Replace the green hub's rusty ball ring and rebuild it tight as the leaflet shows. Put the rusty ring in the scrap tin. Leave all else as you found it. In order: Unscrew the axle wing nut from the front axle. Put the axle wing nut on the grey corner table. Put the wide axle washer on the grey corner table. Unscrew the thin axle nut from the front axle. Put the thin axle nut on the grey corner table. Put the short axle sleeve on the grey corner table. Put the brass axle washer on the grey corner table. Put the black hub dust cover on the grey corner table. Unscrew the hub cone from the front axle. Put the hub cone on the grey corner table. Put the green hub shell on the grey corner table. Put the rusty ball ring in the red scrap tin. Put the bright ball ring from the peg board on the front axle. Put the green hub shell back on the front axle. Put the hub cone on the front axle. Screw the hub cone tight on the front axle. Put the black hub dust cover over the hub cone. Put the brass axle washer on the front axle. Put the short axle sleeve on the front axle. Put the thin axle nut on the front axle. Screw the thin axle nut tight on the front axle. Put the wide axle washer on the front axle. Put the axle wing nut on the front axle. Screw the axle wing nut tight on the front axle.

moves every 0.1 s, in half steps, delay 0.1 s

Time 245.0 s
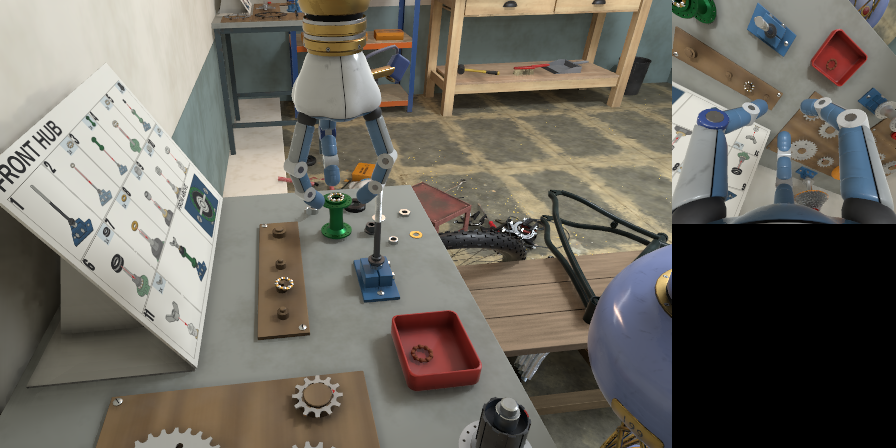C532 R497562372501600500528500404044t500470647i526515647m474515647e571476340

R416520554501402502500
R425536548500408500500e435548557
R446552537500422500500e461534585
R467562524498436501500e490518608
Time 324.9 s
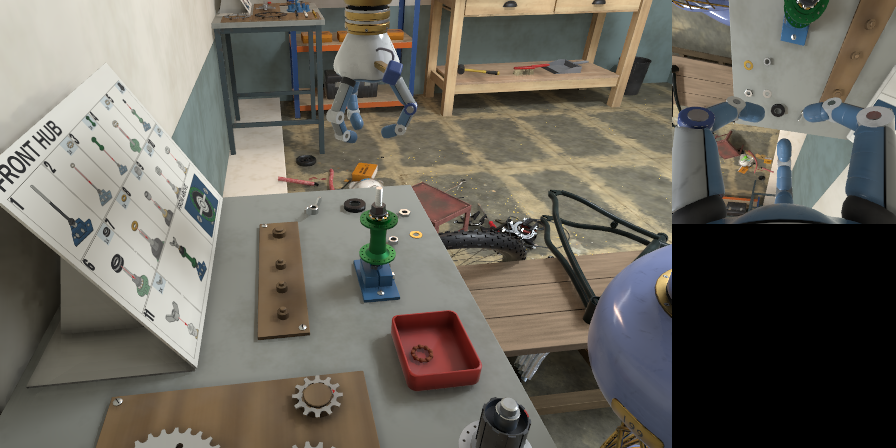C532 R510567423500600500401500512047t500469633i527516633m473516633e575478381

R494504548500394500500
R496506549500394500500
R496508547500394500500
R496514547500394500500
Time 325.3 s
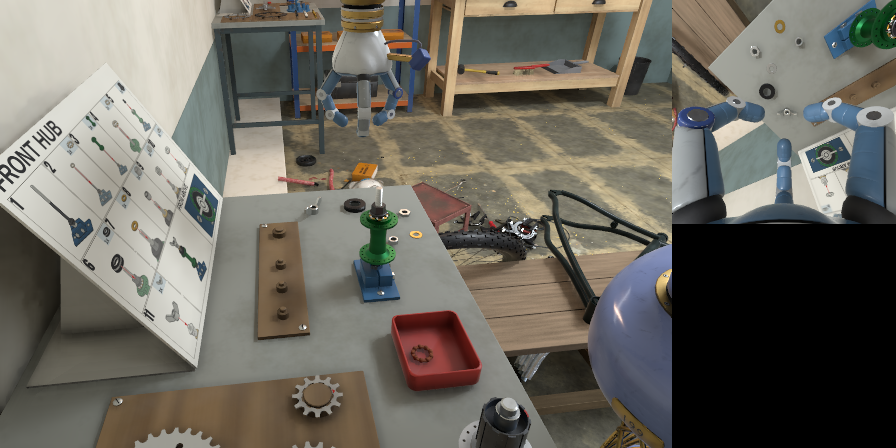C532 R509568433500600500420500440047t500469633i527516633m473516633e575483390

R495520545500396500500
R495528541500396500500
R497536536500396500500
R498546527501396502500
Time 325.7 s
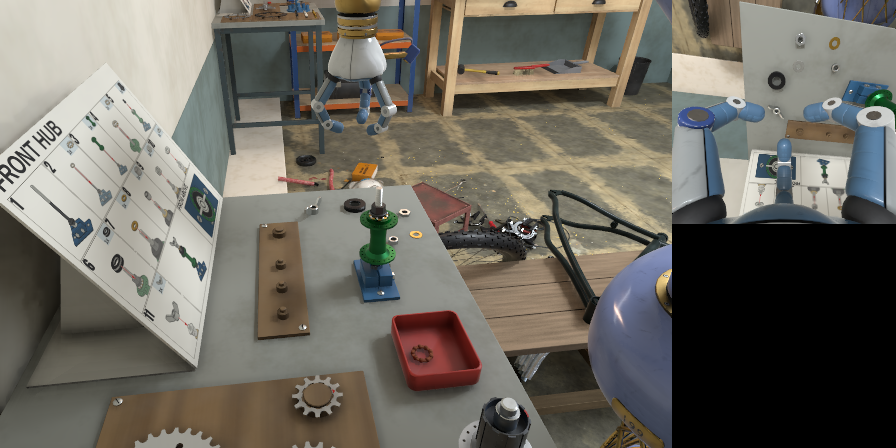C532 R507573442501600499482499402047t500469633i527516633m473516633e574490400

R498554520501396502500
R499560509500396500500
R500568504500398500500
R501576502501412502500e507536534
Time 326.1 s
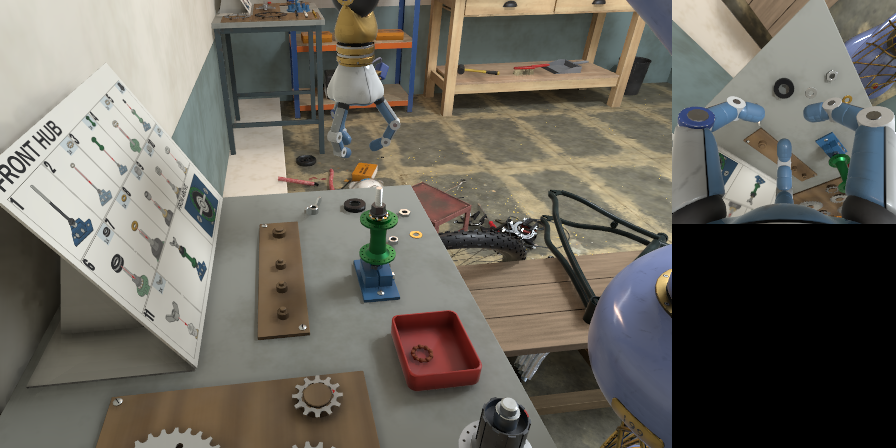C532 R507585446501600499555499416047t500469633i527516633m473516633e574497407

R500582500501430502500e503540533
R500576500501458502500
R499562498
R500540500
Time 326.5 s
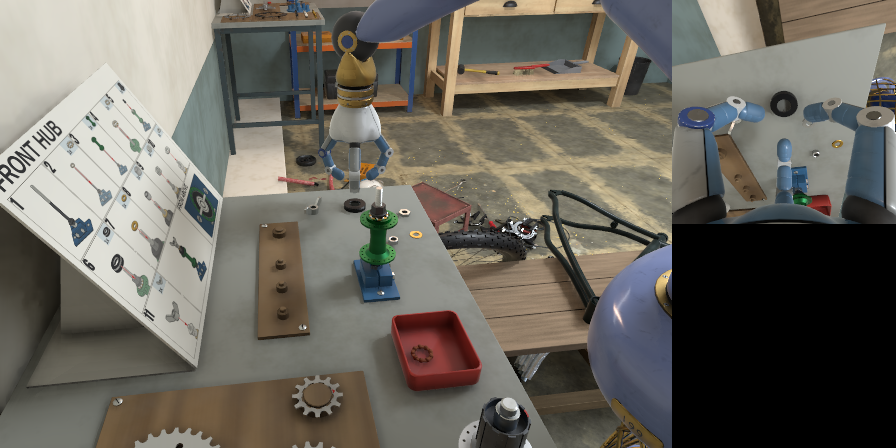C532 R507601446500600500584500446047t500469633i527516633m473516633e574505414

R500522500
hold
hold
hold
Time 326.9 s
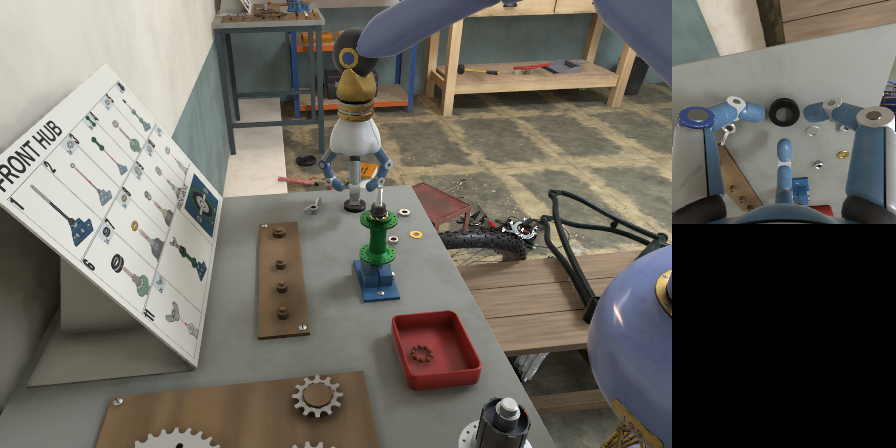C532 R507605446500600500584500446047t500469633i527516633m473516633e573507415

R501518497
R500536496
R501536497
R500522500
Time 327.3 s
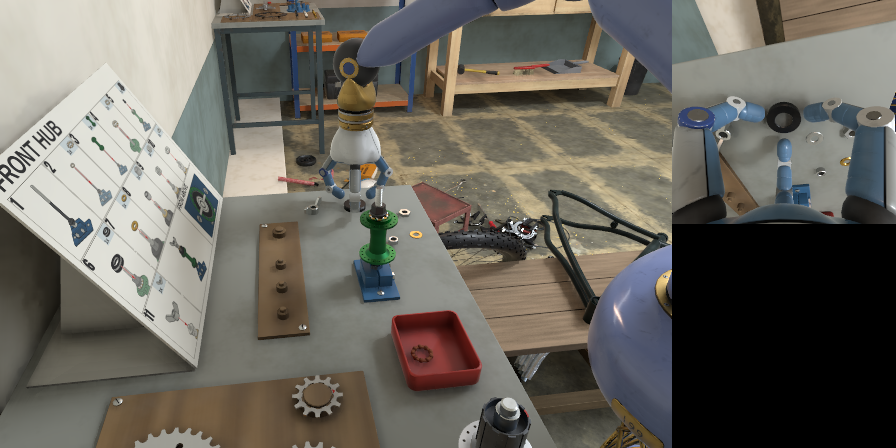C532 R507610446500600500584500446047t500469633i527516633m473516633e573508415

R500510500
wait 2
Rt500502500i497499500m502498500
Rt500504500i496497500m504497500
Ri496497500m504497500
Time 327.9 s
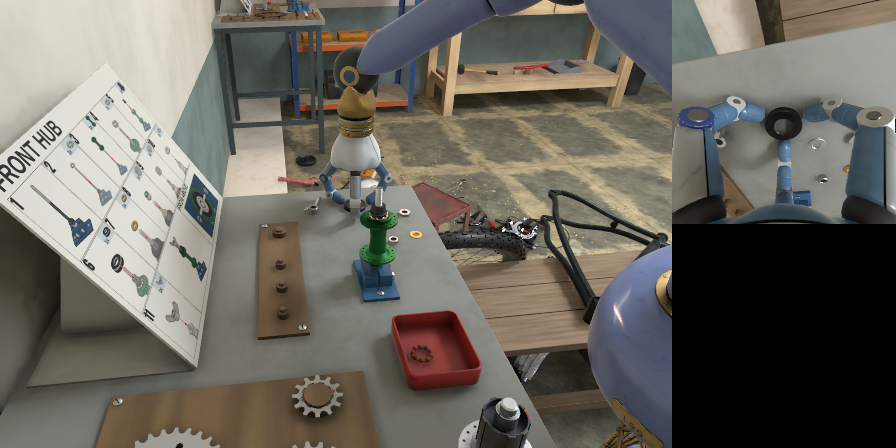C532 R507612446499600500584500446046t500469633i527516633m473516633e572510416

Rt500504500i496497500m504497500
Rt500506500i495498500m504497500
Rt500501499i499500499m501499499
Rt500502498i496498497m504498497
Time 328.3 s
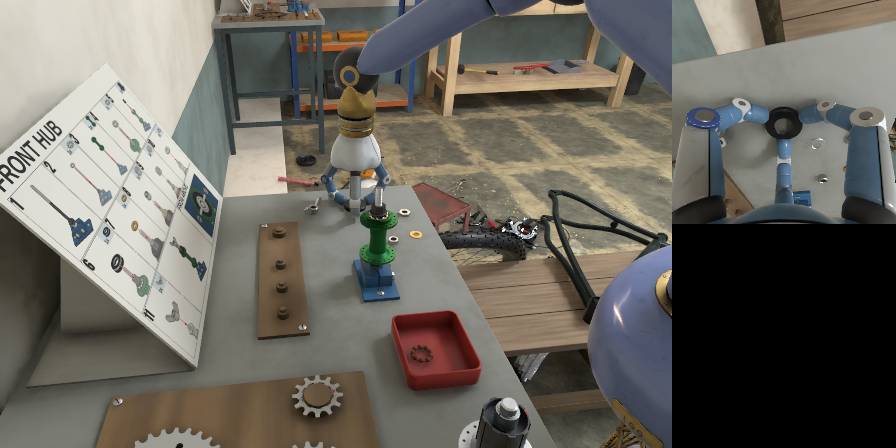C532 R507611446499600500584500446037t500474633i523513633m477513633e572510416

Rt500503498i495497497m505497497
Ri496497498
Rt500503499
hold
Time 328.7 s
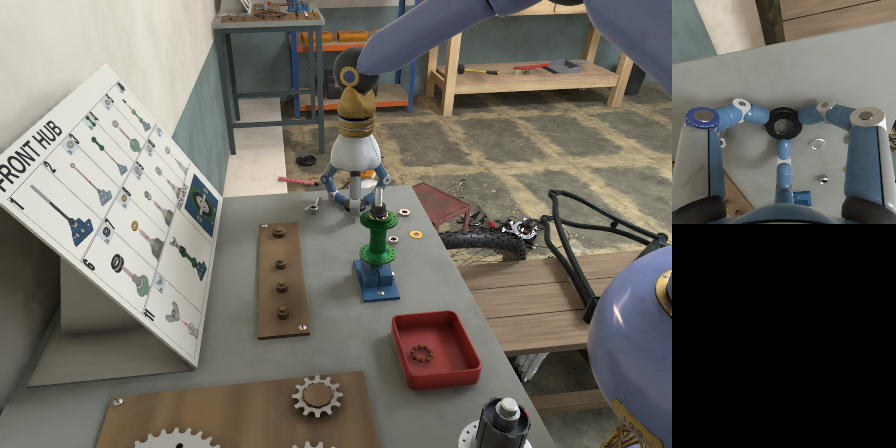C532 R507612446499600500584500446036t500474632i523512632m477513632e572510416

hold
R500490500i496499498
R500480500
R500470500
R500460500
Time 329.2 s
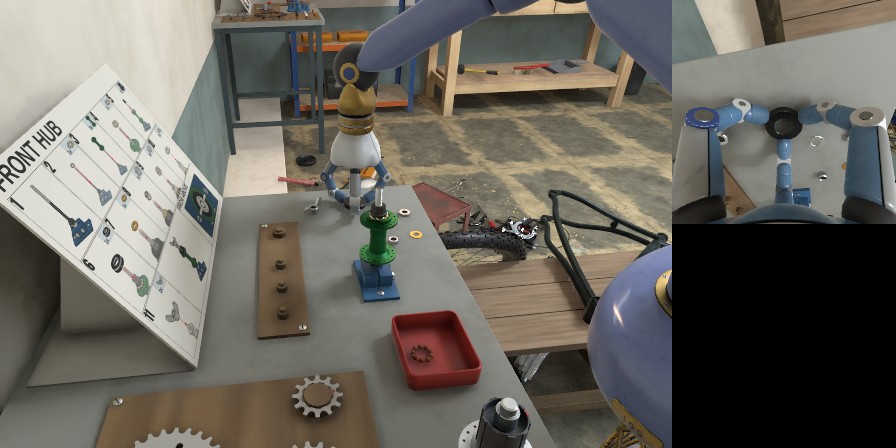C532 R507610446500600500584500446036t500474632i522513632m477513632e572509415

R500436500
R500414500499498498500
R500392500499496498500
R499378498499496498500
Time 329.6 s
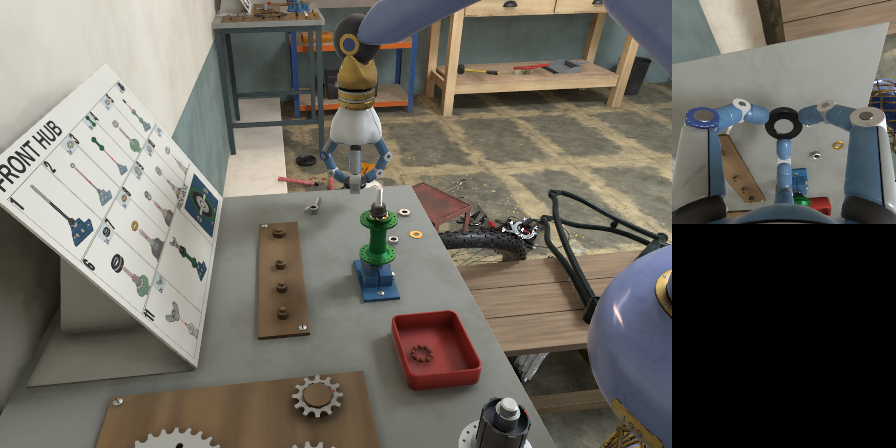C532 R507597446500600500584500446036t500474632i522513632m477513632e575503413

R501374487500494500500e521458478
R502384469500492500500e526460479
R506410435499492498500e529452466
R510440403499494498500
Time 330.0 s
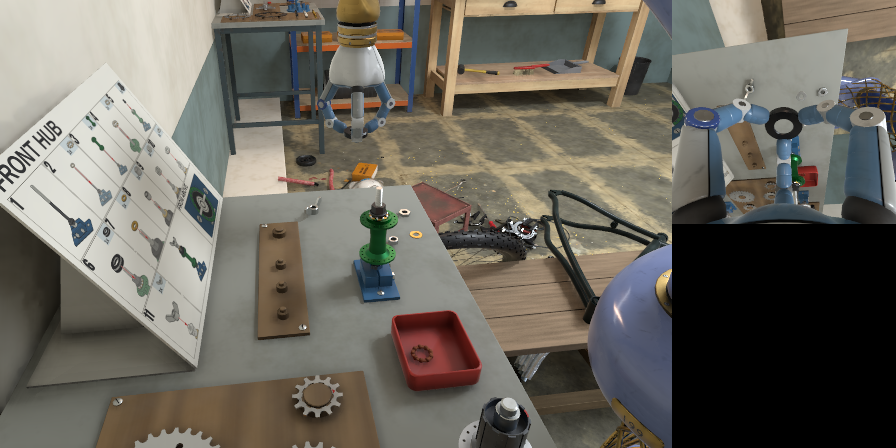C532 R507572443499600501587501450036t500474632i522513632m477513632e580494408

R512466383497494499500
R514484375497492499500
R512492372497492499500
R512496372497494499500
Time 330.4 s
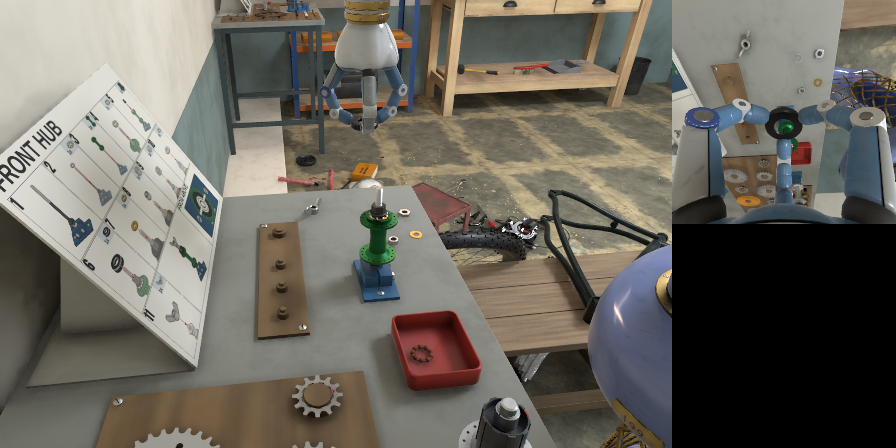C532 R510564421500600501589501455036t500474632i522513632m477513632e586482396

R513502380497496499500
R512514391497496499500
R507532428
R502546469498498501500
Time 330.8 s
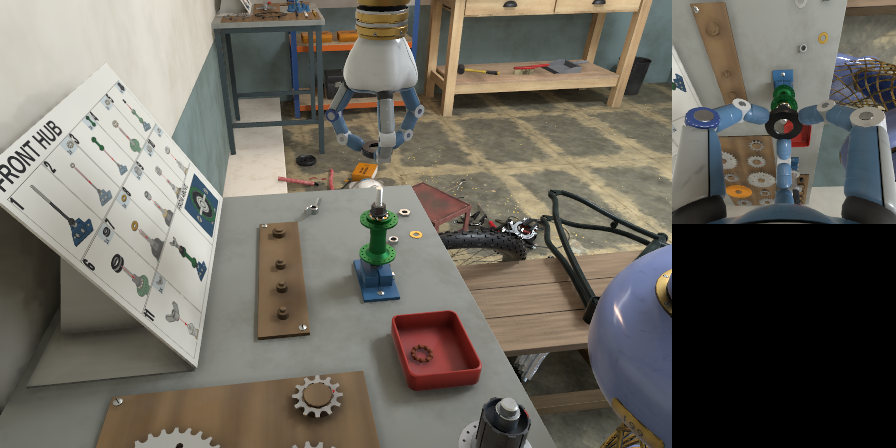C532 R513564396500600501591500458036t500474632i522513632m477513632e589475384

R501546491
R501538497
R500538500
R500542500
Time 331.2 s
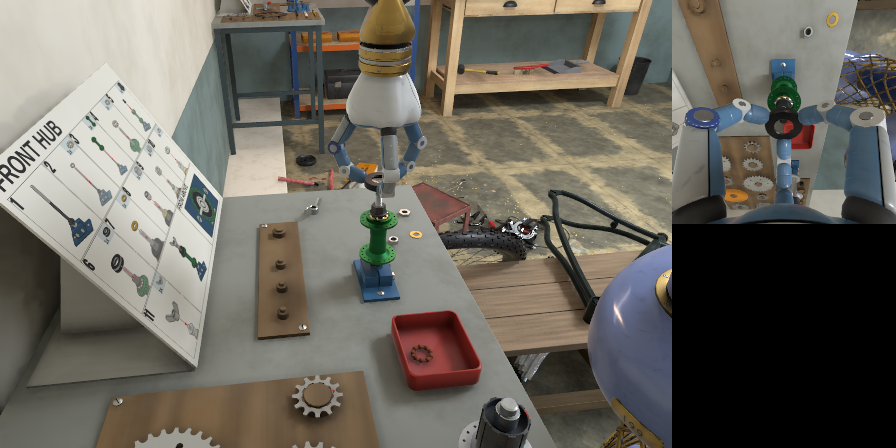C532 R513573392500600500591500459036t500474632i522513632m477513632e587476385

R500534500
R500520500t500503498i497498499m505498498
hold
hold
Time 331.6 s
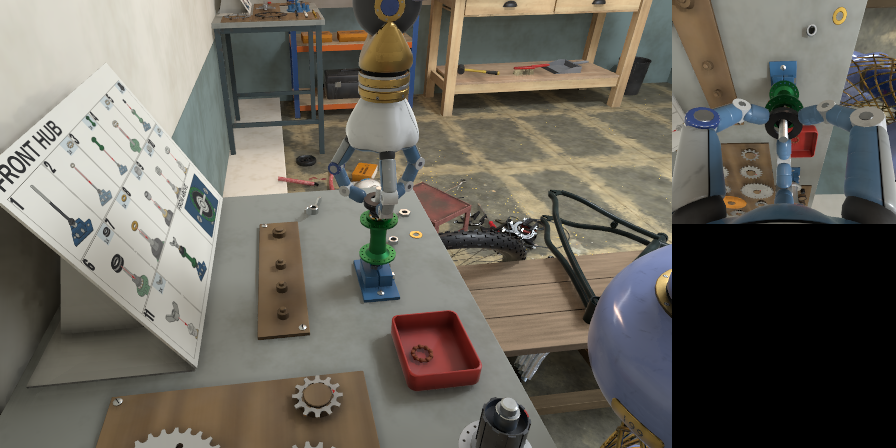C532 R513580392500600500591500459036t500474632i522513632m477513632e584478388

hold
hold
hold
R499504498
R499508498
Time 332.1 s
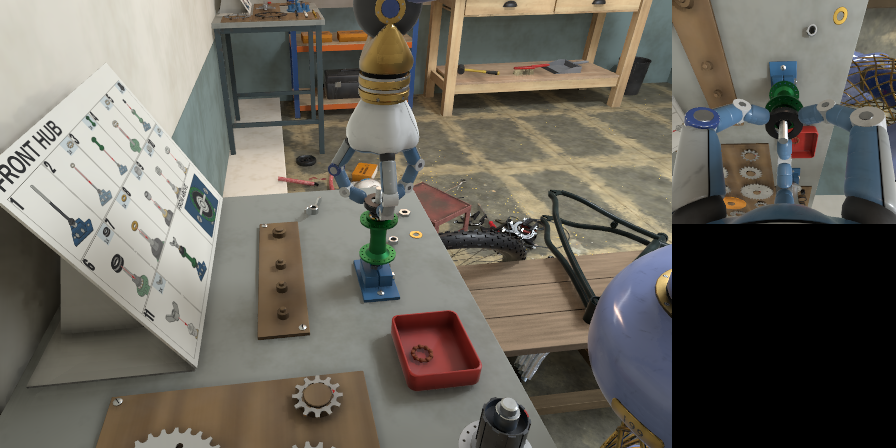C532 R513580392500600500591500459036t500474632i523513632m478514632e584478388

R499510498
R500510500
R500510500
R500510500t500502500i497499499m503498499
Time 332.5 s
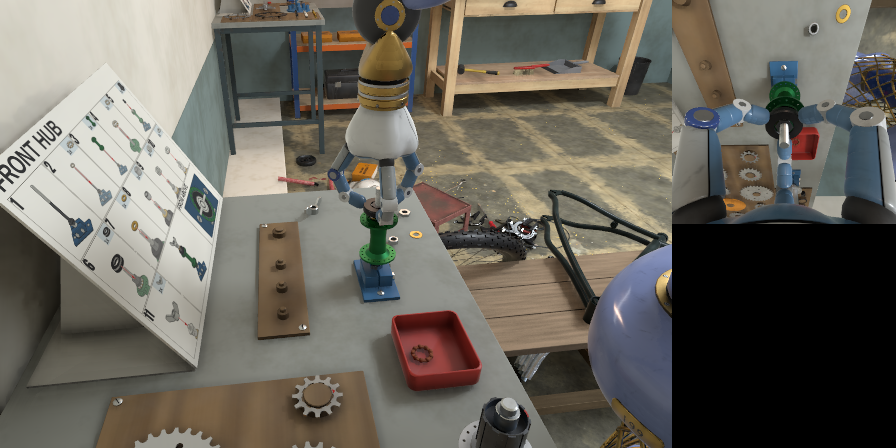C532 R513582391500600500591500459036t500474632i523513632m478514632e583478388

R500508500t500501500i499500500m501499500
Rt500499500i501500500m499500500
Ri501501500m499501500
Rt500498500i502501500m498501500
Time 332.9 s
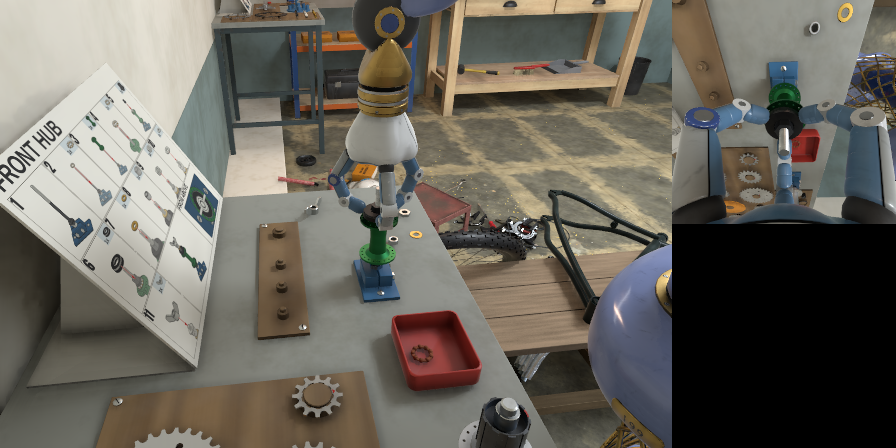C532 R513583391500600500591500459037t500473632i523513633m477514633e583479389

Rt500497500i502501500m498501500
Rt500496500i503502500m497502500
hold
Rm498501500
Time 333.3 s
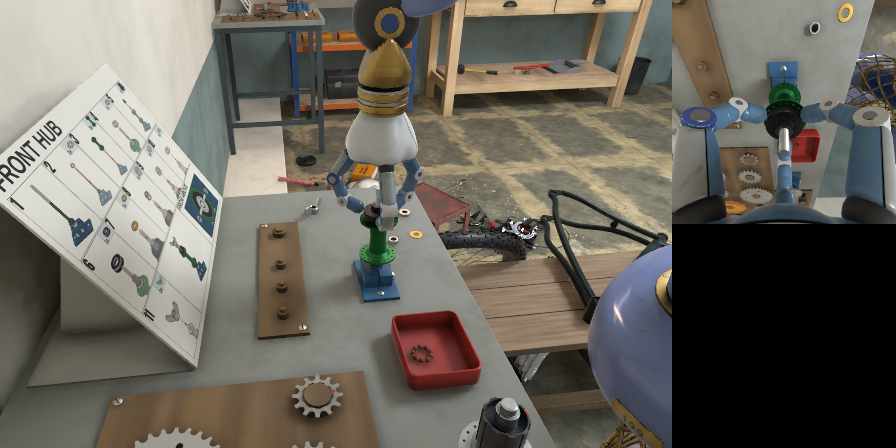C532 R513584391500600500591500459043t500470632i526514633m475515633e583479389

hold
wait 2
R500474500
R500450500e520488490
R502432499
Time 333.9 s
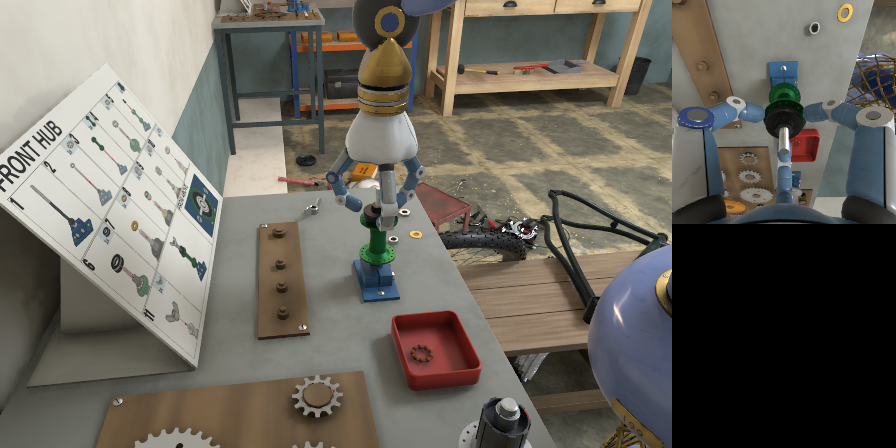C532 R513582391500600500591500459047t500469632i527516633m473516633e583478388

R504430505t500502501i497499500m502498500
R518440527499502498500t500504501i495498500m504497500
R536460557499504498500t500504500i496497500m504497500
R553486586499508498500t500504500i497498500m504498500
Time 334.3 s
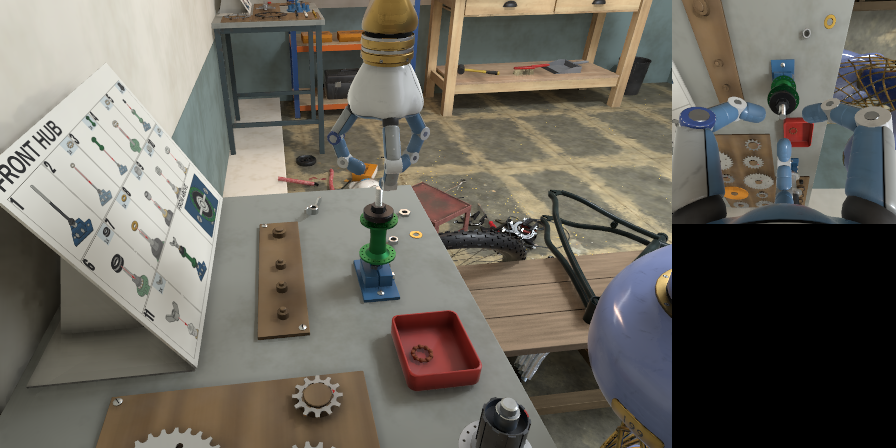C532 R514568393499600500591501458043t500470633i525515633m474515633e589474384

R563510600500510500500t500504498i497498498m503498498
R566536603500510500500t500509496i490494494m510494494e540516551
R560558592499510498500t500501499i497499499m503499499e544536581
R542586565501510497500t500504498i493496497m507496497e527548586
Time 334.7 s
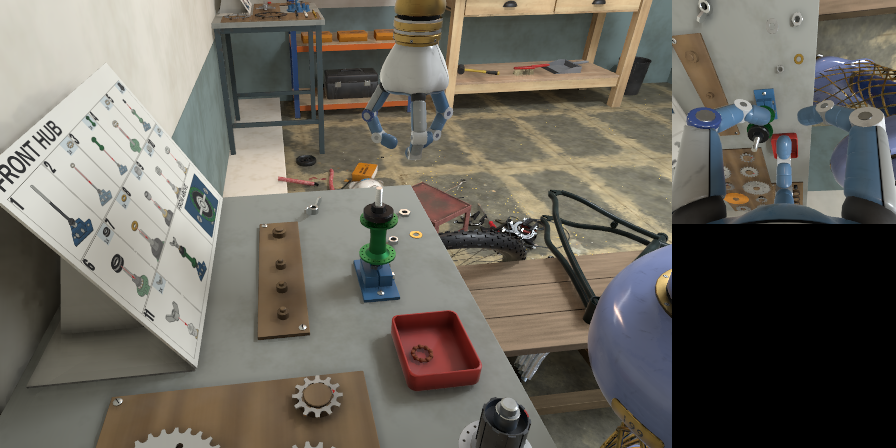C532 R526569413500600500588500453030t500477631i520511631m480511631e597475389

R523612534502510499500t500496502i505503503m495503503
R508622510502508499500t500497502
R503618501
R499592498503502501500t500499501
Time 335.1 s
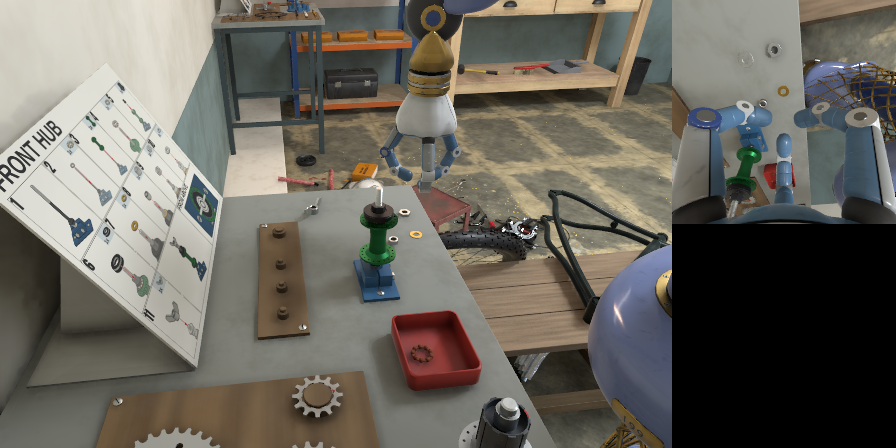C532 R532591422501600499585499447030t500476631i519511631m481511631e598485405

R498566496
R499538498
R499520498
hold
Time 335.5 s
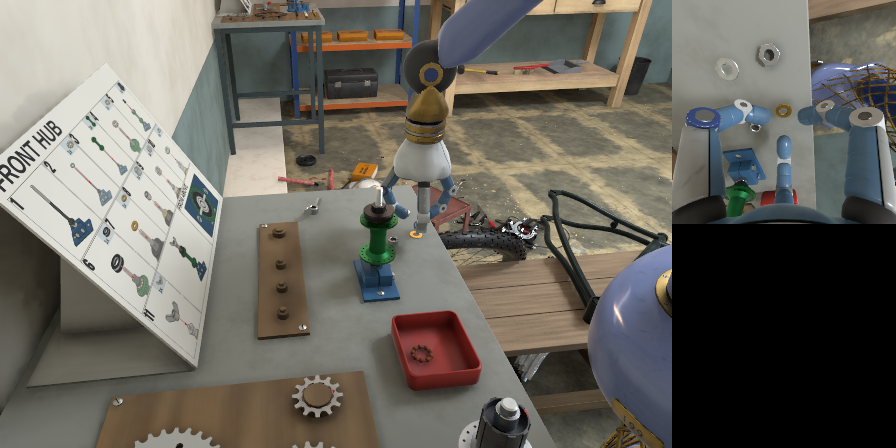C532 R532606422500600500584500446034t500475632i522513632m478513632e593491410

R499502498
hold
hold
R501512497
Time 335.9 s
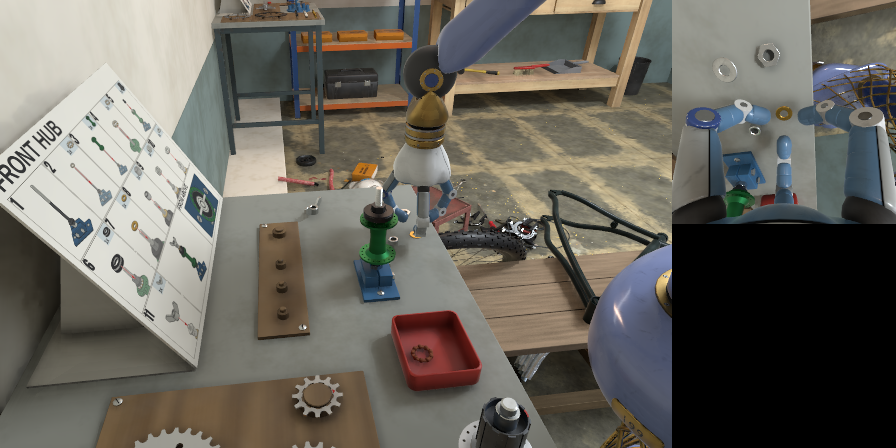C532 R532607422500600500584500446034t500475632i522513632m478513632e592491410

R501526497
R499528498
R500518500
hold
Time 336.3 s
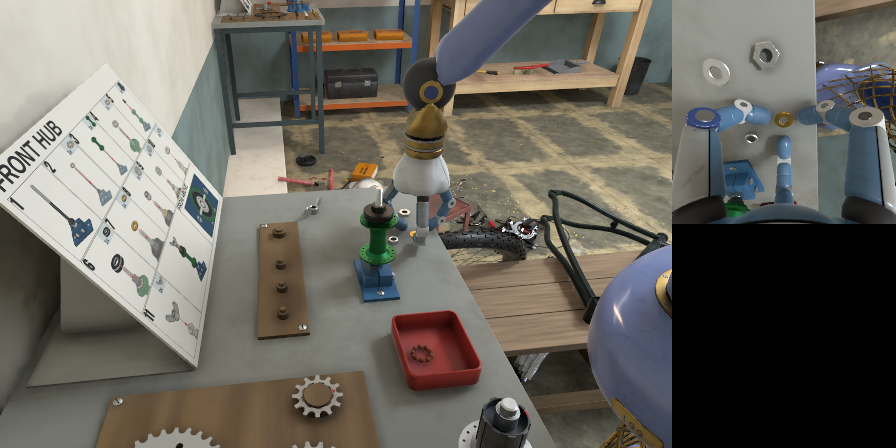C532 R532611422500600500584500446034t500475632i522513632m478513632e591493411

R500502500
hold
Rt500506500i496498500m504498500
hold
Rt500505500
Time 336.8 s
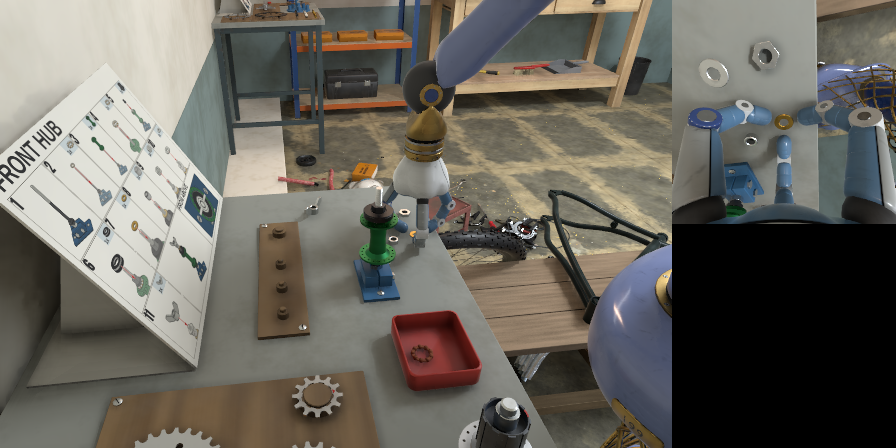C532 R532612422500600500584500446030t500478633i520512632m480512632e590493412

Rt500503500i496498500m504498500
Rt500503500i496498500m504498500
Rt500503500i496498500m504498500
Rt500503500i496498500m504498500
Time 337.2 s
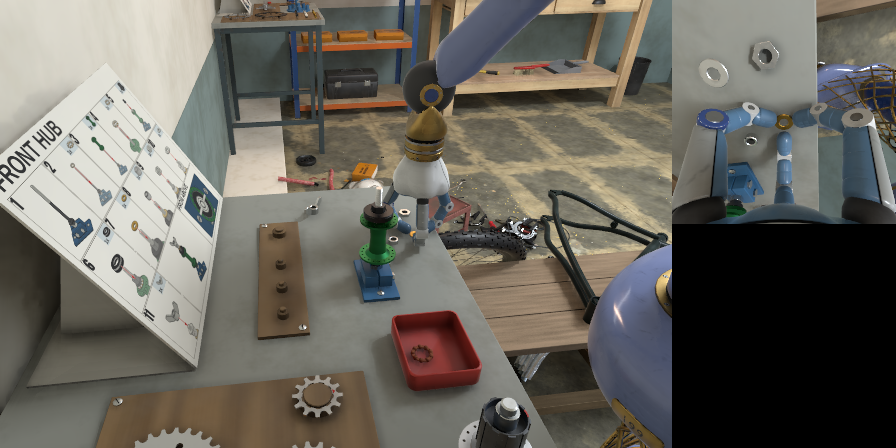C532 R532612422500600500584500446020t500483633i516509632m484510632e590493412

Rt500504500i496497500m504498500
Rt500504500m504497500
Rt500500499i499499499m501499499
Rt500502498i496497497m504497497
Rt500503497i495497496m504497496
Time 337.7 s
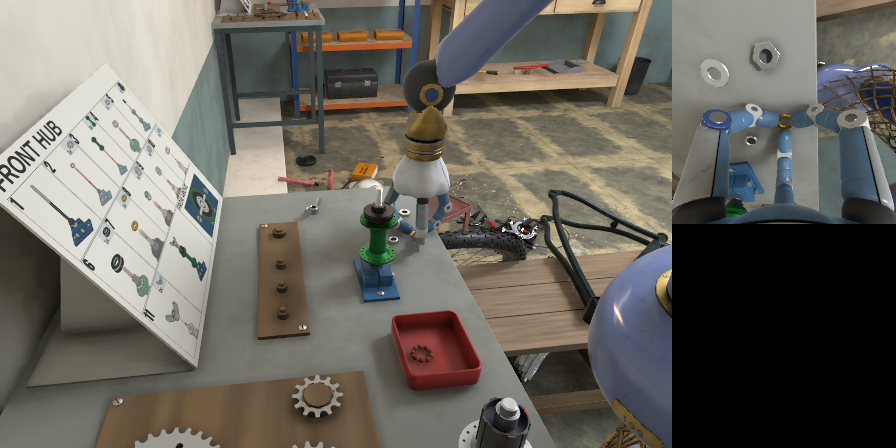C532 R532611422500600500584500446015t500484633i514508633m486508633e590493411

Ri496498497
hold
Rt500503498
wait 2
R500490500
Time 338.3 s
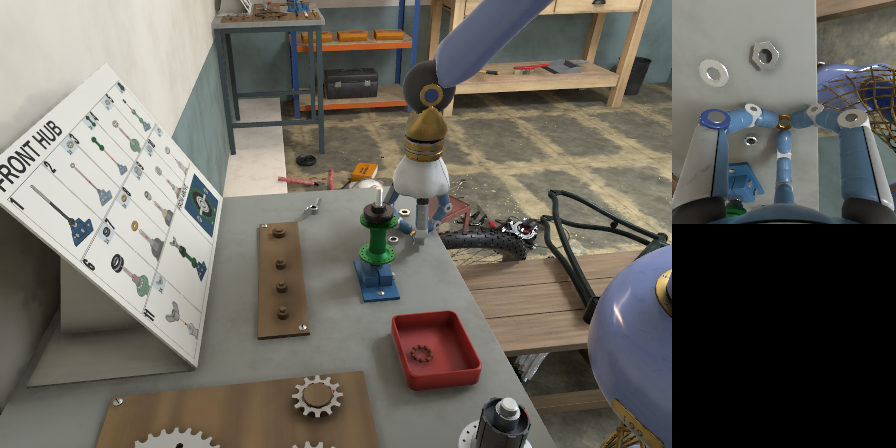C532 R532612422500600500584500446015t500484633i513508632m486508632e590493412

R500480500
R500470500
R500462500
R500438500
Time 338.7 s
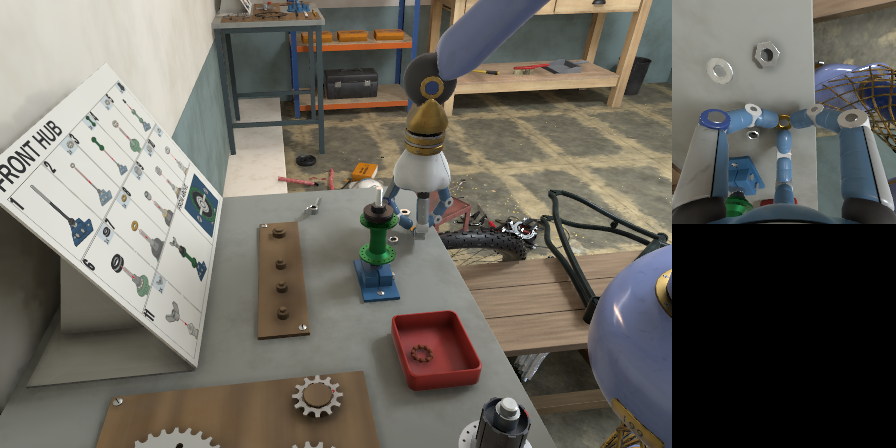C532 R532608422500600500584500446015t500484633i513508632m486508632e592491410

R500414500500498500500
R500394500500496500500e538462465
R499382498497494499500
R492378490497492499500
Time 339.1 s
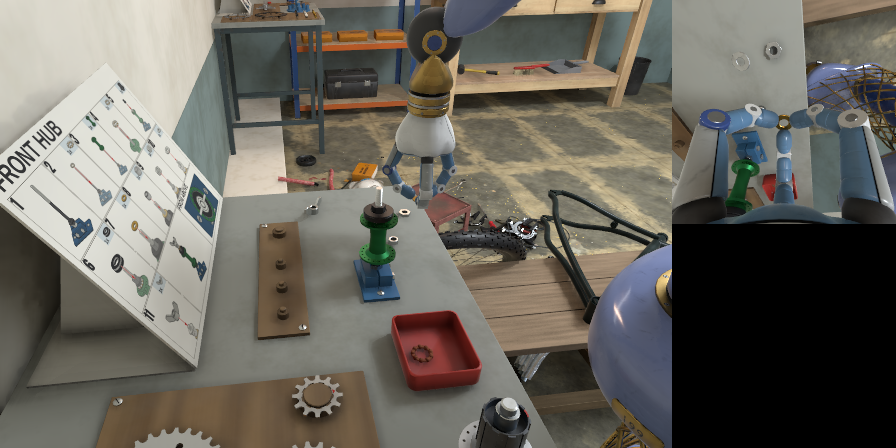C532 R532591422500600501585501447015t500484633i513508632m486508632e598484404

R483384475499490498500e523474467
R465410445499490498500e504486477
R448438422497490499500
R434464402497490499500
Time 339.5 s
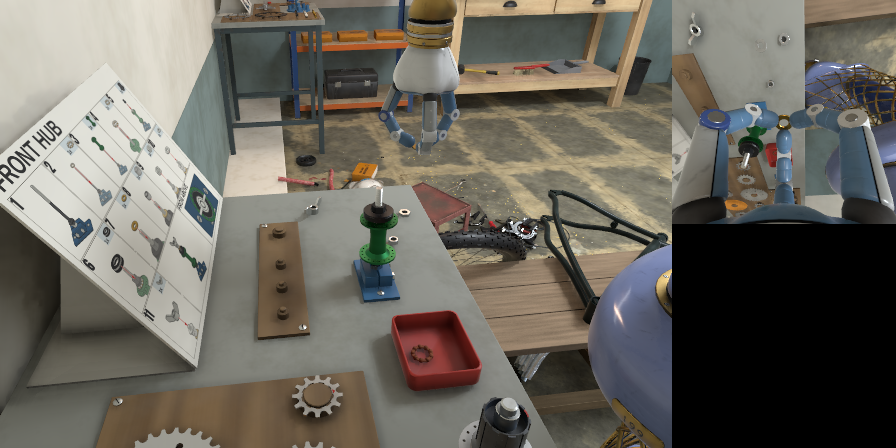C532 R529568416500600501588501452015t500484633i513508632m486508632e603478396

R432482398500492500500
R445506414500494500500
R458524435498496501500
R476532462
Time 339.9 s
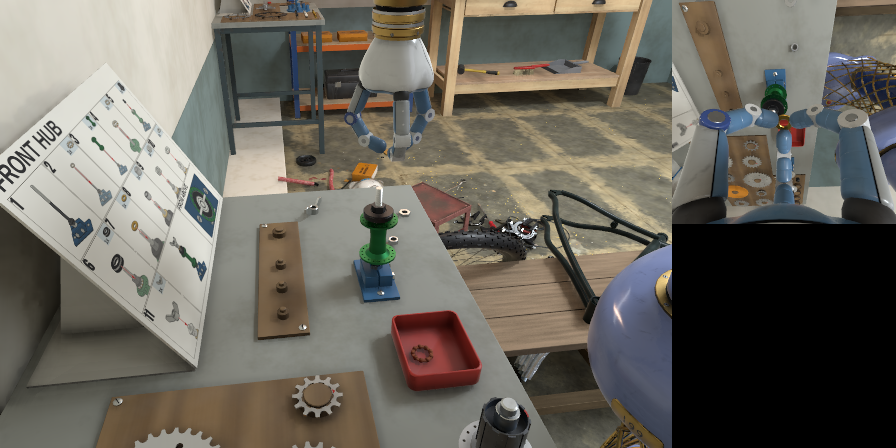C532 R516564397500600501591500458015t500484633i513508632m486508632e594477392

R492528486
R499518498
R500512500
hold
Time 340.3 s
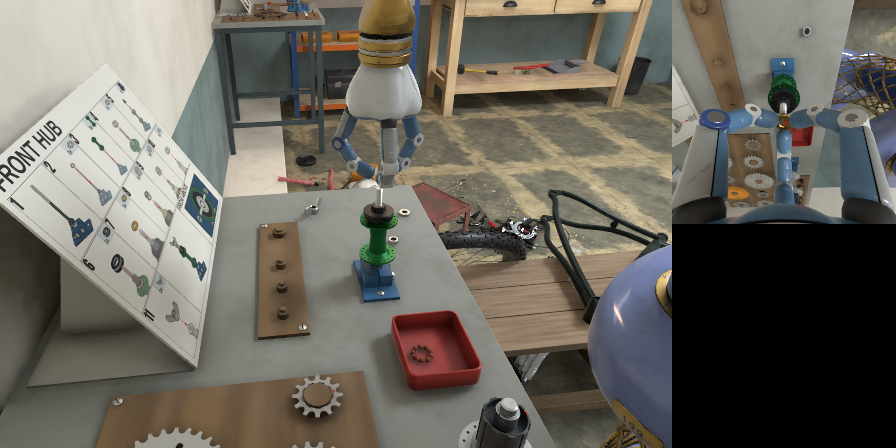C532 R513570392500600500591500458015t500484633i513508632m486508632e589479393

hold
hold
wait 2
R500504500
R499508498i496497497m505499497
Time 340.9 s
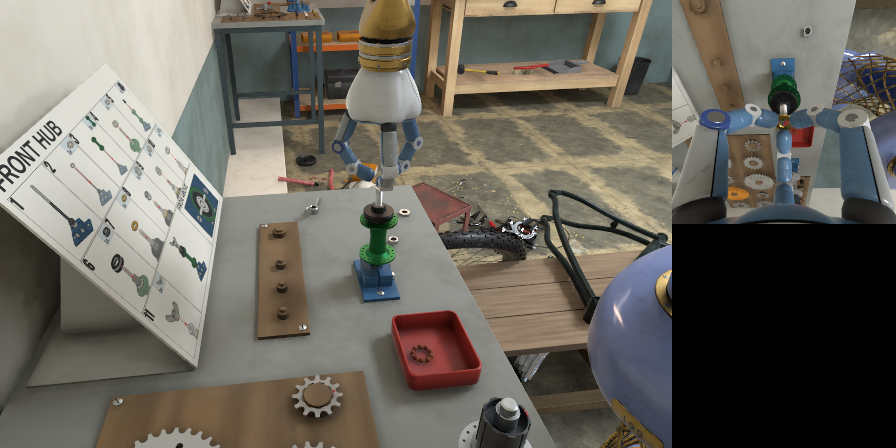C532 R513571392500600500591500459015t500484633i513508632m486508632e589479394

R499508498
R500508500
R500510500
R500508500
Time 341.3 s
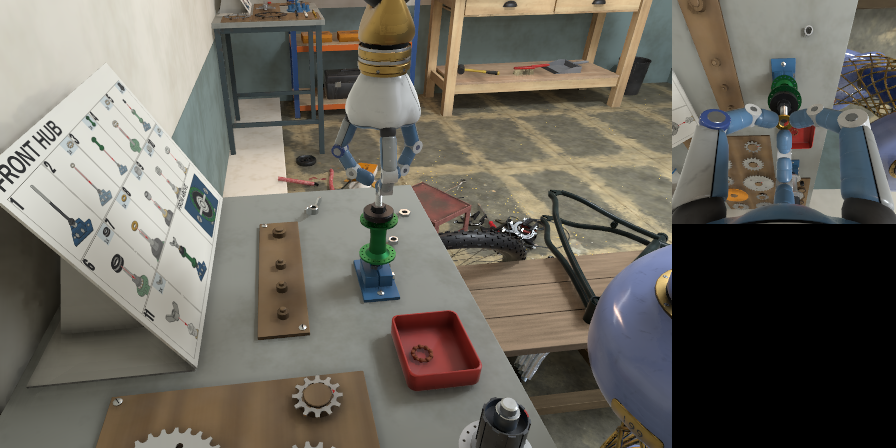C532 R513572392500600500591500459015t500484633i514508633m487508632e589480394

R500504500
hold
hold
R499516498
